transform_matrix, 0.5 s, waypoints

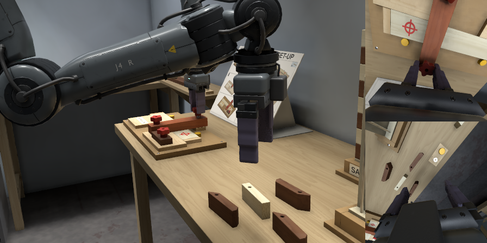R 452 -49 999, 0 0 -100, 0 -100 0, 94. L 90 566 893, 0 1 -100, -75 66 0, 36. Base. Camera 610 -675 1222, -41 87 -27, 91 41 -6
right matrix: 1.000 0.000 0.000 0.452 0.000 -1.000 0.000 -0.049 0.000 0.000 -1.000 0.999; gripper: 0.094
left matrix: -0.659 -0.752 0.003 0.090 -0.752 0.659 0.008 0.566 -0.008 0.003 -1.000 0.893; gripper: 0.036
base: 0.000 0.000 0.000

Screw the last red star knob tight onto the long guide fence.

right matrix: 1.000 0.000 0.000 0.451 0.000 -1.000 0.000 -0.049 0.000 0.000 -1.000 0.999
left matrix: -0.659 -0.752 0.001 0.090 -0.752 0.659 0.007 0.566 -0.006 0.004 -1.000 0.886; gripper: 0.000
